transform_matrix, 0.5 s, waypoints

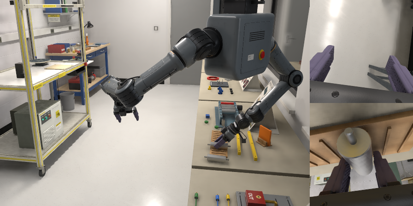R 176 -160 871, 54 35 -76, -54 84 0, 43. L 529 214 1042, 19 -50 -85, -80 -58 16, 94. Base. Camera -708 1232 1657, 67 -67 -31, -71 -71 0
right matrix: -0.642 -0.540 0.544 0.176 -0.411 0.842 0.350 -0.160 -0.647 0.001 -0.763 0.871; gripper: 0.043
left matrix: 0.574 -0.797 0.189 0.529 -0.645 -0.582 -0.496 0.214 0.505 0.163 -0.848 1.042; gripper: 0.094
base: 0.000 0.000 0.000

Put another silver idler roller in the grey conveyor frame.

right matrix: -0.642 -0.540 0.543 0.176 -0.412 0.842 0.350 -0.160 -0.646 0.001 -0.763 0.876; gripper: 0.025
